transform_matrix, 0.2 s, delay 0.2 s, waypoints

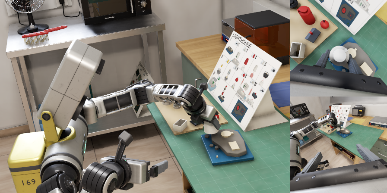R 304 -285 279, 43 80 -42, 89 -46 5, 110. L 561 187 78, 41 38 -83, 68 -73 0, 54. Base. Camera 334 -1180 927, 0 89 -46, 99 -5 -10
right matrix: 0.152 0.888 0.434 0.304 0.395 -0.457 0.797 -0.285 0.906 0.050 -0.420 0.279; gripper: 0.110
left matrix: 0.608 0.681 0.409 0.561 0.564 -0.732 0.382 0.187 0.560 -0.002 -0.829 0.078; gripper: 0.054
base: 0.000 0.000 0.000

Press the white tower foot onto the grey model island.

right matrix: 0.152 0.888 0.433 0.304 0.395 -0.457 0.797 -0.285 0.906 0.050 -0.420 0.279
left matrix: 0.610 0.679 0.409 0.576 0.562 -0.734 0.380 0.182 0.558 -0.001 -0.830 0.078; gripper: 0.044
